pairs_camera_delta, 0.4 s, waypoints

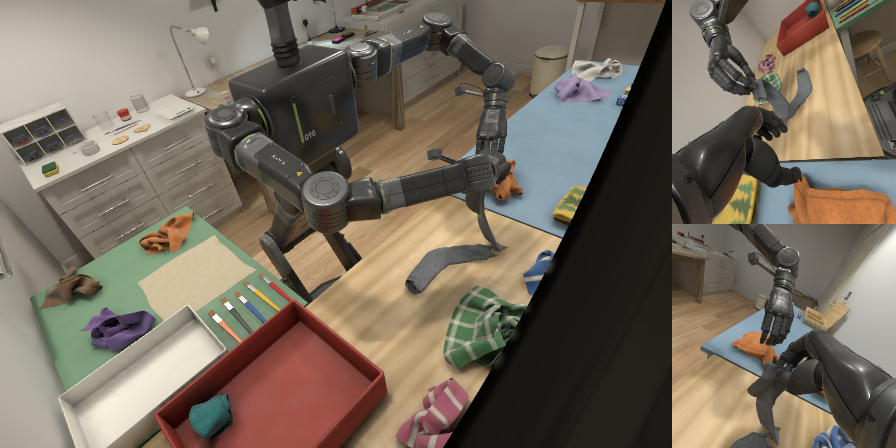R 366 -113 984, 20 40 90, 57 -79 22, 0, tips 17 45 122, 21 59 125, 4 57 124, -13 54 122, -28 56 109. L 429 -192 1130, 14 79 59, 39 -59 70, 60, tips 15 -9 124, 21 -84 125, 4 -84 125, -13 -85 122, -28 -87 109. Base. Camera 1619, -17 -75 -64

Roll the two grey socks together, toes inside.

R: position x=-23 y=+13 z=+8 rotation rx=-2.1 ry=+0.7 rz=+1.2 thumb thumb_x=+0 thumb_y=+7 thumb_z=-3 index index_x=-1 index_y=-8 index_z=-3 middle middle_x=+0 middle_y=-2 middle_z=-1 ring ring_x=+0 ring_y=+1 ring_z=+0 little little_x=+0 little_y=+1 little_z=+0 | L: position x=+0 y=+0 z=+0 rotation rx=+0.0 ry=+0.0 rz=+0.0 thumb thumb_x=+0 thumb_y=+0 thumb_z=+0 index index_x=+0 index_y=+0 index_z=+0 middle middle_x=+0 middle_y=+0 middle_z=+0 ring ring_x=+0 ring_y=+0 ring_z=+0 little little_x=+0 little_y=+0 little_z=+0 | base forward=+0 left=+0 turn_left=+0.0
